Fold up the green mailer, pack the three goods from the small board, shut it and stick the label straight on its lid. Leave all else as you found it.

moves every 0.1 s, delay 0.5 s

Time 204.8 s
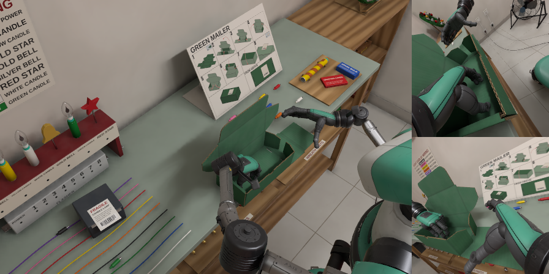C550 R584769476426546451435471570096t515467609i521627609m504628611r488628607l470623586e672770410 L537785433500600500430500428056t515489625i523418626m506418625r490460567l479461559e522708341

R510497500518504496500e520489488
R510497500519503497500e522488488 Li502496500
R510498500519503497500e519489486
R509499500518503497500e517489485
R509499499518504497500e516488484
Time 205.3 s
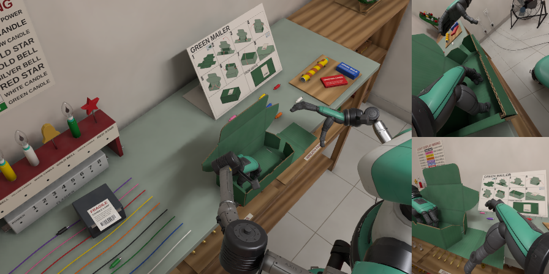C550 R590767477426561471437454562096t515467609i521627609m504628611r488628607l470623586e674770405 L537785433500600500430500428056t515489624i523418625m506418625r490460567l479461559e522708341

R509500499519504497500e515488483 Lt497498500
R509500499519503497500e513489482
R509501499519503497500e510490482
R508501499517503497500e507491482 Li500497500m499499501
R505501499510502498500e504495488
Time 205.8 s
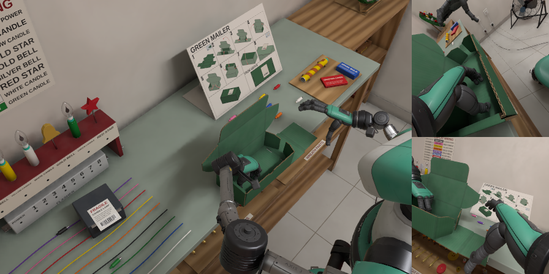C550 R596765478429571498437439548096t515467609i521627609m504628611r488628607l470623586e684764398 L537785433500600500431500428056t516489624i524417625m506418625r490460567l479461559e522707341

hold
R499502502
Lt497497500m500498502
hold
Rt500501501i500499502 Li501498501
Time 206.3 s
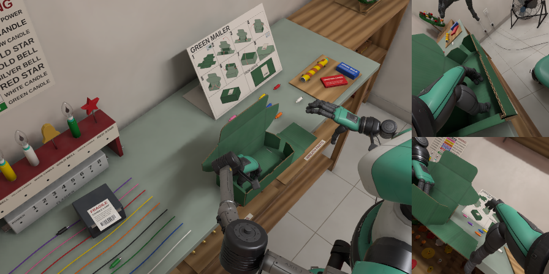C550 R601765477434570526436429530096t515467609i521627609m504628611r488628607l470623586e690759389 L537785433500600500431500428057t515489624i524417625m506418625r490460567l479461559e522707341

Rt500505505i501494507m500496503r499490505l500498502
Rt501511509i502488510m501489508r499451507l501479515
Rt499517512i503482512m502487511r501420482l506438514 Li500499500
Rt499517510i502487508m502484511r503427459l508421485
Rt501511505i501489505m501487507r503460457l507439461
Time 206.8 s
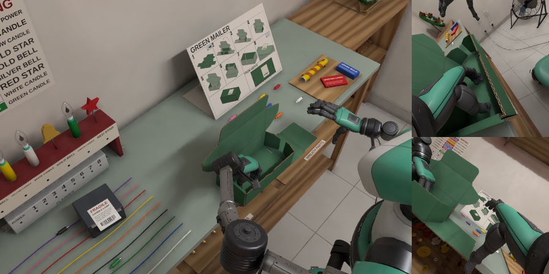C550 R602765477434570529436428528096t515467609i521627609m504628611r488628607l470623586e690758388 L537785433500600500431500428057t515489624i524417625m506418625r490460567l479461559e522707341

Rt500505502r501490476
Ri500497501 Lm500497501
Rr500500498 Li500500499
Rr500500498l501500498 Lt497496500
R498504502l501500498
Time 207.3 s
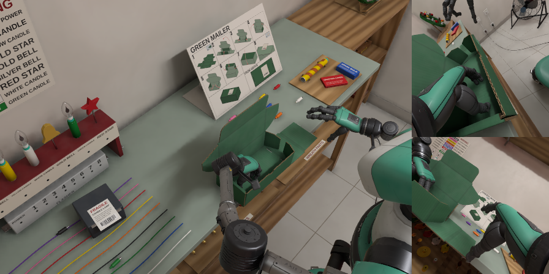C550 R602765477434570528436428529096t515487623i524609623m506610624r489542577l478542581e690758388 L537785433500600500431500428057t515489624i524417626m506418625r490460567l479461559e522708340

R495516504r500500498e503498503 Li500501500
R493530506r500500498l500500498e504497508
R492538508r500500498e498503508
R491536510r500500498e489511506 Li499501501m500497502
R487525514l500501499e488512512
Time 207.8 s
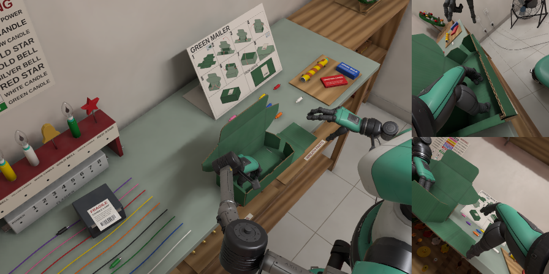C550 R602765477434570528436428529096t515487623i524606624m506606625r490540569l479538562e690758388 L537785433499600500431499428057t515489624i524417625m506418625r490460567l479461559e522707341

R484513517 Lt497495499i499501501
R485500517
R488491513500498500500 Li499502500m500496501
R492484508501494501500
R494481505501491502500 Lt498496500
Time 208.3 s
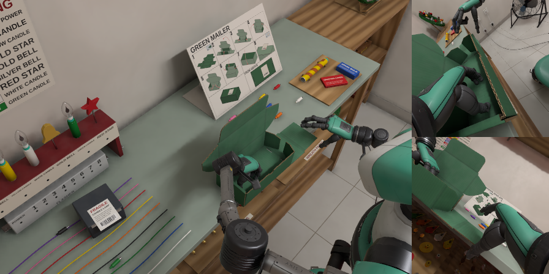C550 R598780481434570528436428528096t515487623i524606624m506606625r490540567l479539560e687761392 L537785433499600500431500428057t515489625i524417625m506418625r490460567l479461559e522707341

R495484502501486503500t499503501
R495488500500483503500 Lt499497500i500503500
R496489499500481503500t498504501
R496490498500480503500
R495491497500480503500t497505501 Lt498497501m501496502
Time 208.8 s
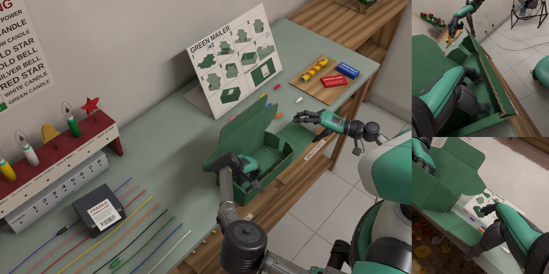C550 R593776486432569525436428524096t516485622i524606624m506606625r490540567l479539559e687762400 L537785433500600501431500428056t514488624i523417625m506418625r490460567l479461559e522708340

R495492497500480503500t497504501e494495531 Lt498498501
R495493497500480502500t497504501 Li501504501m502496502
R495493497500480502500t497504501 Li501504500
R494493497499480501500
R494493497499480501500t496504501 Lm502495501
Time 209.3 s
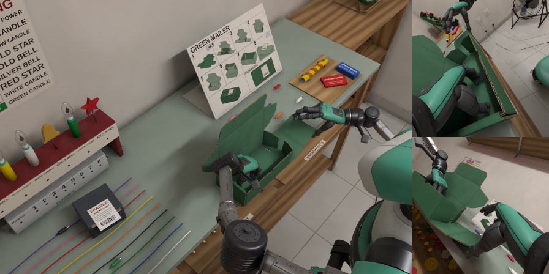C550 R591769483424565501435424502096t517487623i524606624m506606625r490540567l479539559e684762414 L536785434500600501431500428056t515488624i523417625m505418625r490460567l479461559e522708340

R494493497499480501500
R493494496500480502500 Lt498499500i500501500
R493495496500479501500
R493495496499479501500t497504501 Li500499500m501496501
R493495496499480501500
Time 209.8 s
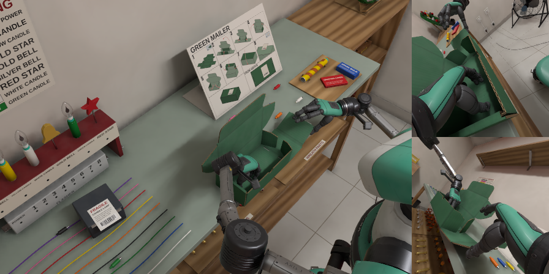C550 R589766480425563478440422484096t516487623i524606624m506606625r490540567l479539559e681760426 L536785434499600500431500427054t515488625i524420625m506418626r490460567l479461559e522707341

R493495496499481501500e481488525
R495497498500487500500 Lt498500500i500498501
Rt498503500
Lm500497501
Li501497500
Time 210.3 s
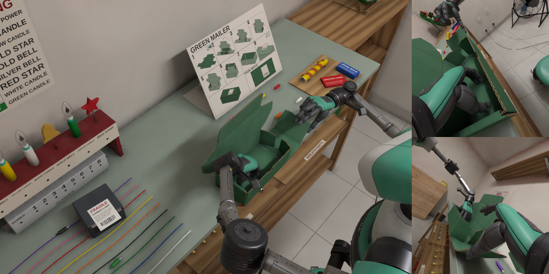C550 R588763477436561453450420465096t515488623i524606624m506606625r490540567l479539559e673755441 L536785434499600500431500427054t515488625i524420625m507417625r490460567l479461559e522707341

Rt500502500 Lt499501500m500498501
Rt501503500 Li501496500
Li501496500
Rt500502500 Lm500499501
Rt501502500 Lt499502499i501496500
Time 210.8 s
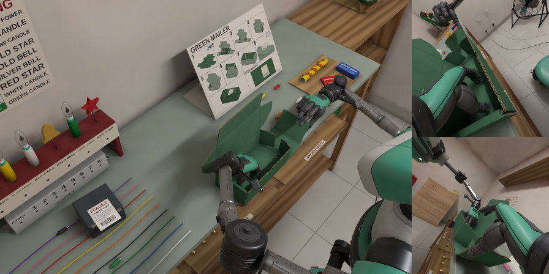C550 R587761476443561444456420458096t513489623i524606624m506606625r490540567l479539559e667752448 L536785434500600500431500428054t514488625i523420626m507416625r490460567l479461559e522707341

Li501496500
Rt502502500 Lt500502500
Li501495501
hold
Rt502501501 Li501495501m500499502
Lm500500501
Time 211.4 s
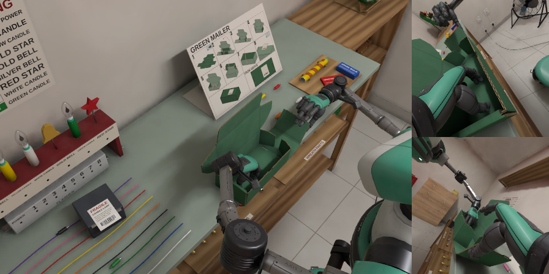C550 R587761476443560444456420458096t513490622i524606624m506606625r490540567l479539559e667752448 L536785434499600500431500428055t514488624i524419625m506417625r490460567l479461559e522707341

Li501494500
Lt500502501
Rt502502500
hold
hold
Rt502502501
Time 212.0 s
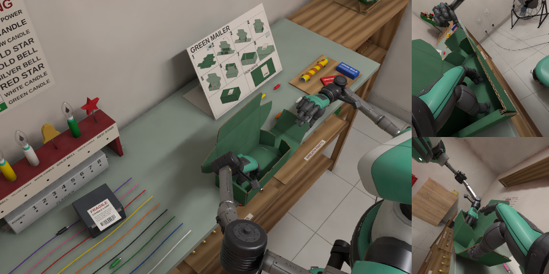C550 R587761476443560444456420458096t515490622i524606624m506606625r490540567l479539559e667752448 L536785434500600501431501428055t515488624i524419626m507417625r490460567l479461559e522708340

Lm500500501
Lt501502500i500498500
hold
Li500499500
hold
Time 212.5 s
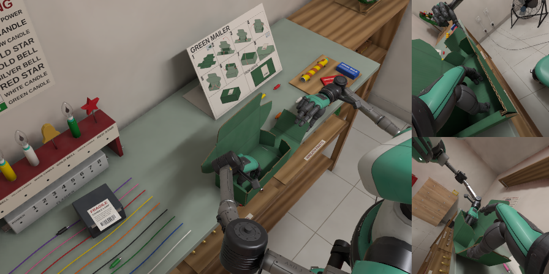C550 R587761476443561444456420458096t515490622i524606624m506606625r490540567l479539559e667752448 L537785434499600500431500428057t514489625i524416625m506417625r490460567l479461559e522707341

Li500499500
hold
Lt502501500i499500500
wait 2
Rt501502500 Li500501501
hold
Lt502500501
Li499501500
hold
Rt500502500 Lt503500501i499502500
Rt500502501 Li499502500
Lm501499501
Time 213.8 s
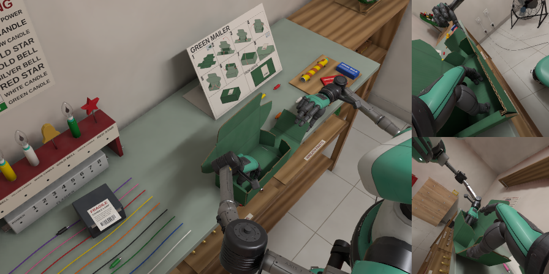C550 R587761476443561444456420458096t516490622i524606624m506606625r490540567l479539559e667752448 L537785434500600501430501428057t514489624i524416626m506418625r490460567l479461559e522708341

Lt503501500i499501500
Lt501496500i500502500m500502500r500500499
Lt501490499i499505500m500505499r500500497l500499498
Lt501485498i499508499m500507498l501500497
Lt501487499i499507500m500506499r500500497
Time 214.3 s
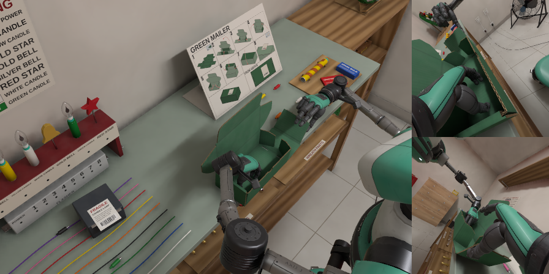C550 R587761476443560444456420458096t515490622i524606624m506606625r490540567l479539559e667752448 L537785434499600500430500428057t514489625i524417626m506418625r490460567l479461559e522707341

Lt502490499m500501500r500500497l501500498
Lt502493500i500506500m500497501r500500497l500500498
Lt501496500i500505500m500496501r500500497l500500498
Lt501497500r500500497l500499498
Lt501498500i500504500m500498500r500499499l500499499
Lt501499500i500503500m500498500r500499500l500499501
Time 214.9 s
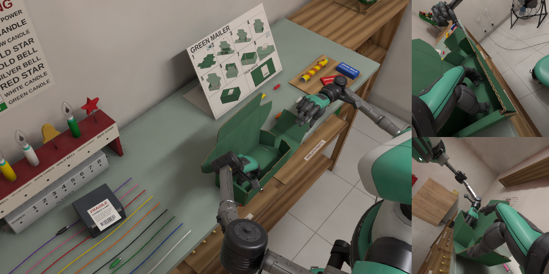C550 R587761476443561444456420458096t515490623i524606624m506606625r490540567l479539559e667752448 L536785433500600500431500428052t514487624i524415625m506424624r490460563l479461556e522707341

Lm500497500r500499502l500500502
Lt501499500r500500502l500500503
Lr500500502
Lt501500501r500500502l501501502
Lm500499501
Lr500500502
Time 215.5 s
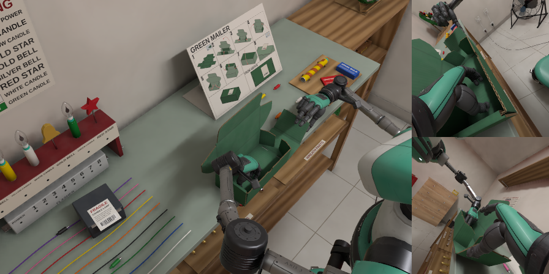C550 R587761476443561444456420458096t515490623i524606624m506606625r490540567l479539559e667752448 L537785434500600500431500428055t514488624i524416625m506420625r490459561l478460555e522707341

R497504501500498501500 Lt501500500l500500501
R496511501500493501500
R493514501501490501500
R491510499502490501500
R489502496502493501500
R489493494
R489486492500499500500
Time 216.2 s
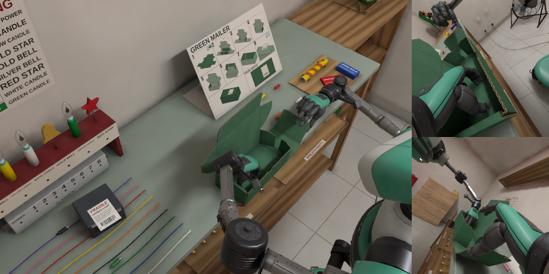C550 R587762476443560444457420458096t516490623i524606624m506606625r490540567l479539559e667752448 L537785434499600500431499428055t514488624i524416625m506419625r490459564l479461558e522707341

R489484491
R491486492t498503500
R494492496
Rt498503500
hold
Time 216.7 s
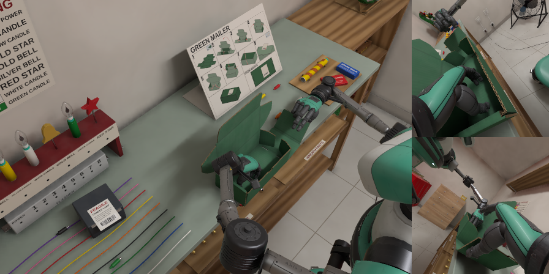C550 R583763474450561438465421450096t517489623i524606624m506606625r490540567l479539559e659752452 L537785434500600500431500428055t514488624i524417625m506420625r490459565l479461558e522707341

Rt498502500
hold
hold
Rt498502501
hold
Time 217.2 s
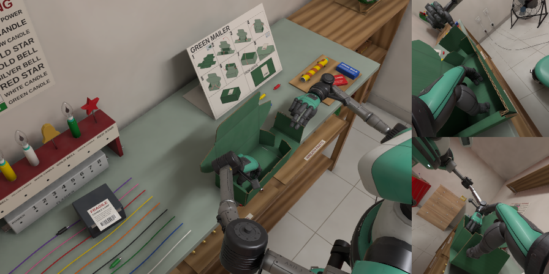C550 R580759471450561438465421451096t516490622i524606624m506606625r490540567l479539559e660752451 L537785434500600500431500428055t514488624i524417625m506420625r490459565l479461558e522707341

Rt498503501
hold
hold
Rt498503500
hold
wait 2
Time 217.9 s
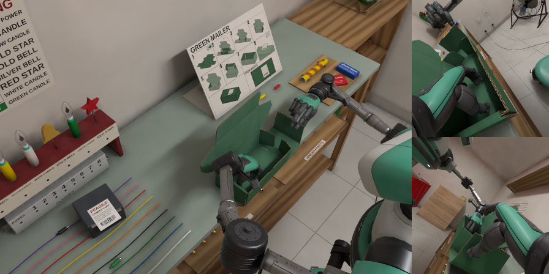C550 R580759471450561438465421451096t516490623i524606624m506606625r490540567l479539559e660752451 L537785434500600500431500428055t514488624i524417625m506420625r490459565l479461558e522707341

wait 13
Rt499501500
hold
hold
Rt499502501
hold
Rt500502501
hold
hold
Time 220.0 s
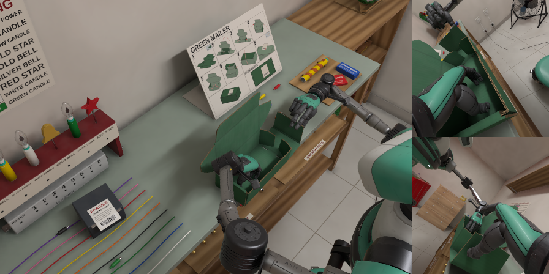C550 R580759471450561438465421451096t515491622i524606624m506606625r490540567l479539559e660752451 L537785434500600500431500428055t514488624i524416625m506420625r490459565l479461558e522707341

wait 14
Rt499502500
hold
hold
hold
hold
hold
hold
hold
hold
hold
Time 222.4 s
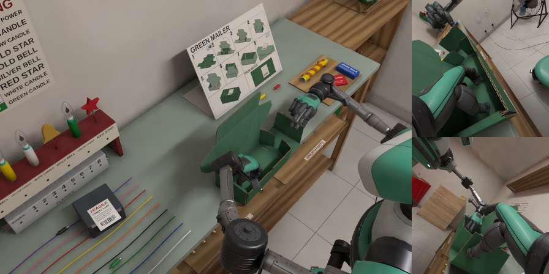C550 R580759471450561438465421451096t515491622i524606624m506606625r490540567l479539559e660752451 L537785434500600500431500428055t514488624i524417625m506420625r490459565l479461558e522707341

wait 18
Rt500502500
hold
hold
Rt500501501
hold
hold
hold
hold
hold
Rt499502500
hold
hold
hold
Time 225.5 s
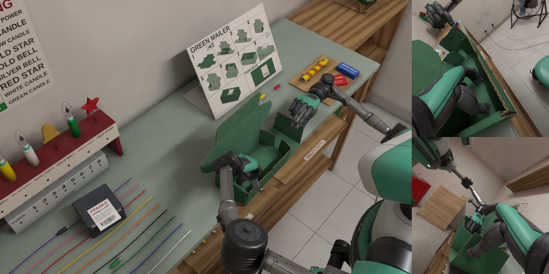C550 R580759471450561438465421451096t516490623i524606624m506606625r490540567l479539559e660752451 L537785434500600500431500428055t514488624i524416625m506420625r490459565l479461558e522707341

R502505506505500497500t499509503i500493501m500497500
R506509512511500494500t499508502i500490501m500491500
R507511515515501492500t499506501m500489500
R504511514516501491500t499501500i500495500m500495500
R499511513517501490500t500501500e507485509
R496512512517501490500t500507501i500496501m500499500r500500499l500500499e505485509
R494512512517502490500t500515501i500493501m500494500r500500497l500500497e504487508
R493512511517502490500t500520501i499490501m500490500l501500497e502489507
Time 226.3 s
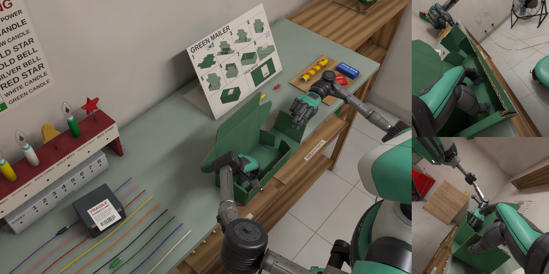C550 R582761474454569444461428443088t515496625i524598625m506601625r490540567l479539559e661750452 L537785434500600500431500428055t514488624i524416625m506420625r490459565l479461558e522707341

R491513510516502489500t500497499i500502499m500499500r500500501l501500501e500490507
R489514508515502489500t500490499i500506499r500500502l500500502e498490507
R488515506515502489500t500487499l500500502
R489514505514502489500l500500501
R492509504509501493500t500499500
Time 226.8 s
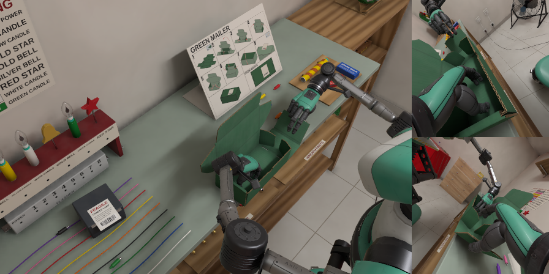C550 R582769482468590471448458426067t515509625i523589626m506592625r490540564l478539557e664742457 L537785434500600500431500428055t514488624i524416625m506420625r490459565l479461558e522708341

hold
R498501501501500500500
hold
Rt499501500
R497502498
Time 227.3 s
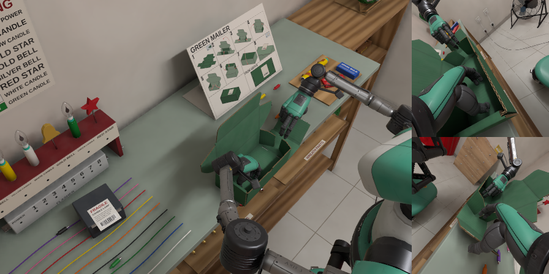C550 R578775485484599494441486421081t515498624i524595625m506594625r490540566l479539559e662738460 L537785434500600500431500428055t514488624i524416625m506420625r490459565l479461558e522707341

R493505494
R489506490t500501500
R487504488t500502500
R487501488
R488500489
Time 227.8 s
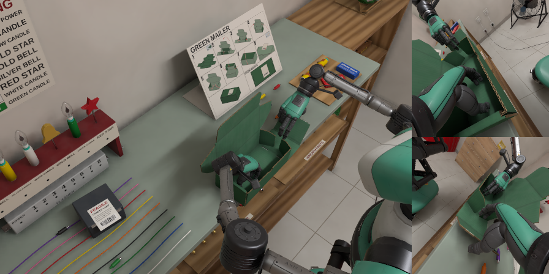C550 R578775485484599496441487420081t515499624i524595625m506594625r490540566l479539559e662738460 L537785434500600500431500428055t514488624i524416625m506420625r490459565l479461558e522707341

R488498489499500500500
R488496490498500501500
R488493491497501502500
R490491493497501502500
R492490494496500502500i500500501
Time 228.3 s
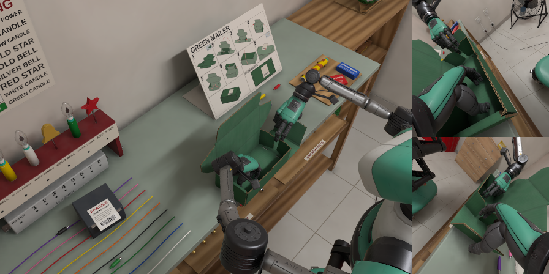C550 R573776479484599495441487420080t514500624i523594625m507594625r490540566l479539559e660740459 L537785434500600500431500428055t514488624i524417625m506420625r490459565l479461558e522708341

R492489494496499503500t500503501
R493491495496499503500t500504501m499501500
Ri501501500
Rt499506501m500501500
Rt499506501i500501500m501498500
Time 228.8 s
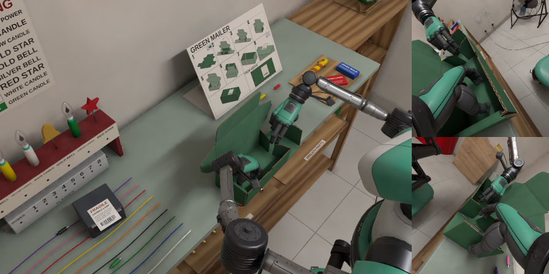C550 R569773475482598492441483421082t515497624i523594625m506594625r490540566l479539559e659741459 L537785434500600500431500428055t514488624i524417625m506420625r490459565l479461558e522707341

Rt500510501i499499500m501495500r500500498l500500498
Rr500500497
Rt499501500i500500499m500502500r501500500l500500501
Rr500500501
Rr500500502l501500502
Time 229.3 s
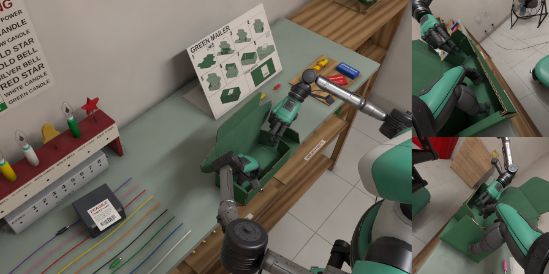C550 R567770473479597488443478421082t516497624i524594626m506595625r490540566l479539559e657742459 L537785434500600500431500428055t514488624i524417625m506420625r490459565l479461558e522707341

Rm500501500
hold
Rt499501500i500498500m500499500
R501500503497500503500i500494500m500495500
R505498507492499507500i500494500
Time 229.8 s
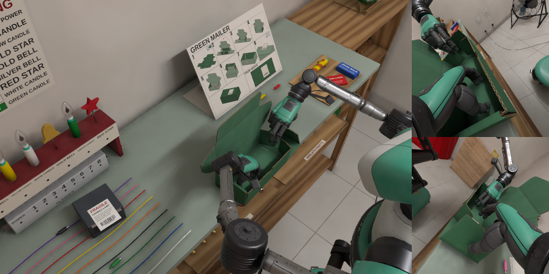C550 R567770473479597488443478421081t516498624i524594625m506594625r490540565l478539560e657742459 L537785434500600500431500428055t514488624i524416625m506420625r490459565l479461558e522707341

R508496511487499509500t500502500i500494500m500495500
R509496512486498510500i500496500m500495500
R510500514488498508500t500508501m500498500r500500499l500500499
R513504516492499506500t500510501i500497500m500498500r500500498l500500498
R515507518t500512501i500496500m500497500
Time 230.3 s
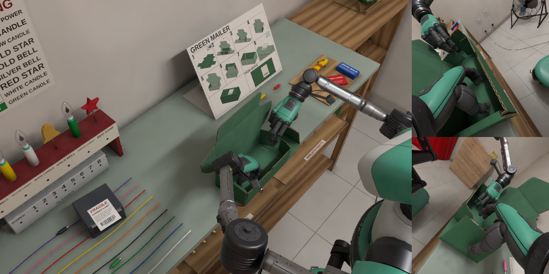C550 R567770474477596486443475422080t515496624i524591625m506592625r490540566l479539560e658742459 L537785434500600500431500428055t514488624i524416625m506420625r490459565l479461558e522707341

R515509517501500499500t500510500i500495500m500496499r500500498l500500498
R510511513506500494500t500509500i500494500m500495500r500501498l500500498
R504513507512501490500t500509499i500497500m500495499r500501498
R499515501515502488500t500498500i500504501m500502501r500500502l500500502
R497517497516502488500r500500502l500500502
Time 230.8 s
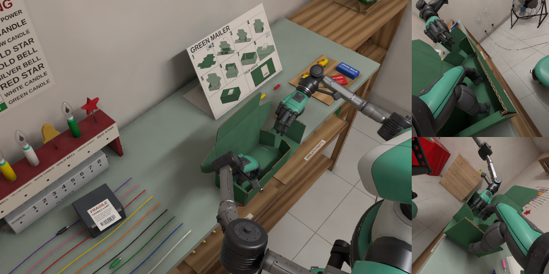C550 R574769481464587468450452427066t515505625i524584625m506586625r490540564l479539558e657745457 L537785434500600500431500428055t514488624i524416625m506420625r490459565l479461558e522707341

R495515495513502490500i500505500e509493502
R492513492509501493500r500500502l500500501
R489509490505501496500t500499500
R487507488
R488499488503500498500
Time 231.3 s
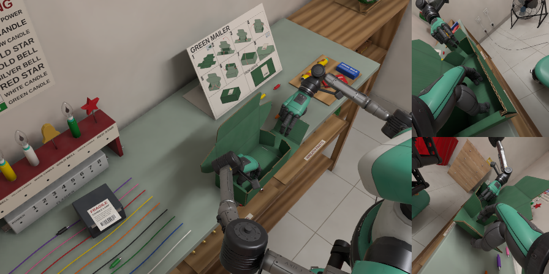C550 R577775484476596483444472422055t515512624i524582626m506583625r490541564l478539558e659742459 L537785434500600500431500428055t514488624i524416625m506420625r490459565l479461558e522707341

R489492489506501495500l501500500
R490487491509501493500
R490486492510502492500t500500499
R491486492511502492500
R491488492511502492500t500501499
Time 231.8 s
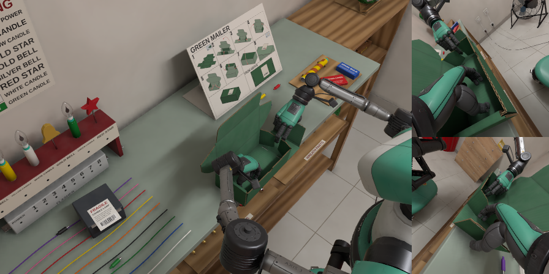C550 R573780480484599495441487421062t515508625i524585625m507585625r490541566l478539559e661741459 L537785434500600500431500428055t514488624i524416625m506420625r490459565l479461558e522708341

R491489492511502492500t500502500m499501499
R491491492511502491500t500503500
R493493494508501493500t500504500
Rt500504501m499501500
hold
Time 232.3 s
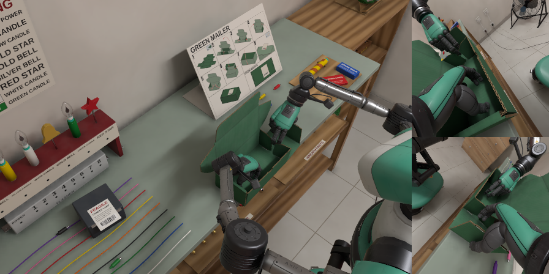C550 R570774475497599512439508421064t515506624i524585625m507585626r490541566l479539559e659738461 L537785434500600500431500428055t514488624i524417625m506420625r490459565l479461558e522708341

Rt500504501
Ri501501500
R498501500m499500501
hold
hold
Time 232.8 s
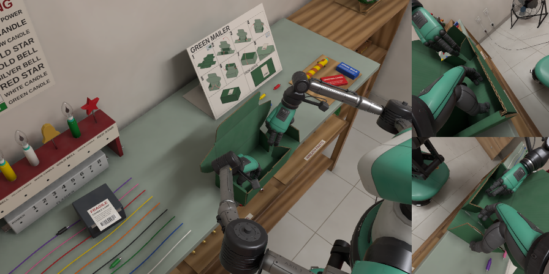C550 R568770473508596526439525425063t515507624i523585625m506586625r490541566l479539559e654736463 L537785434500600500431500428055t514488624i524416625m506420625r490459565l479461558e522707341

R501503504495499504500t499501500i500503500m500502500
R504506508490499507500t499500500i500505500m500503500
R506507511487499510500t499500500i500505500m500504500
R505507510487499510500t499500500i500504500
R504507509487499510500
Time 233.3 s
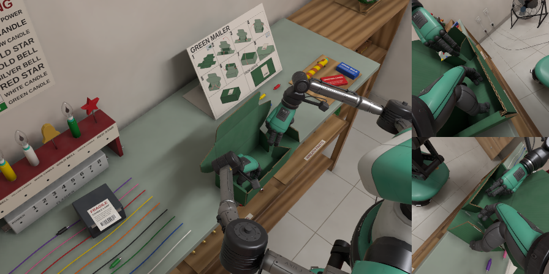C550 R568770473508596525439525424062t515508625i524585625m506586626r490541566l479539559e654736463 L537785434500600500431500428055t514488624i524417625m506420625r490459565l479461558e522708341

R502507507487498510500t500500499i500501500
R502508506487498510500t500503500i500499500m500498500r500500499
R502507505489499508500t501510500i500495500m500495499r500500497l500500498
R499503501496500503500t501516500i499492500m500493499
R494498496504500497500t501511500i499495500m499496499r500500497l501500497
